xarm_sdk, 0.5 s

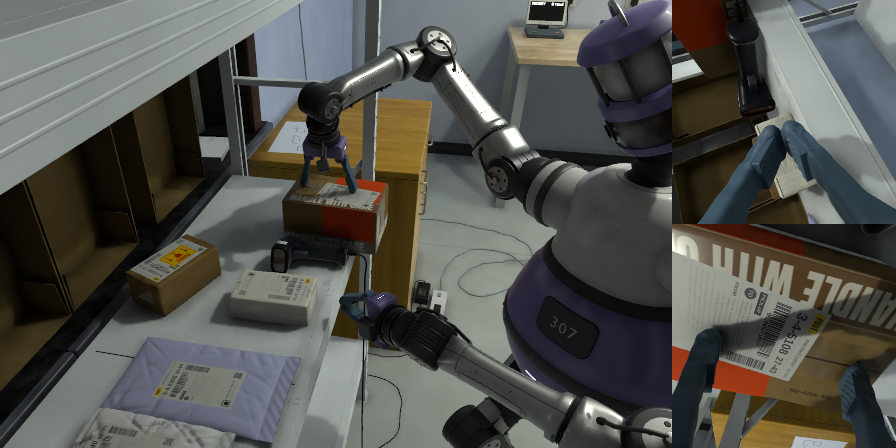R 353 -520 126, -17 -15 -97, 65 -76 0, 100. L 486 -241 33, 6 -95 -30, -2 30 -95, 0. Camera 910 374 676, -46 -71 -53, -84 54 -1
right.set_servo_cartesian([353.0, -520.4, 125.6, -180.0, 12.9, 40.9])
right.set_gripper_position(850)
left.set_servo_cartesian([485.9, -241.3, 32.9, -107.4, -0.2, -176.5])
left.set_gripper_position(0)

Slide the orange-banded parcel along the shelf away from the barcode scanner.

right.set_servo_cartesian([362.0, -547.8, 116.1, -179.5, 12.9, 37.5])
left.set_servo_cartesian([486.2, -241.9, 32.6, -107.5, -0.2, -176.4])
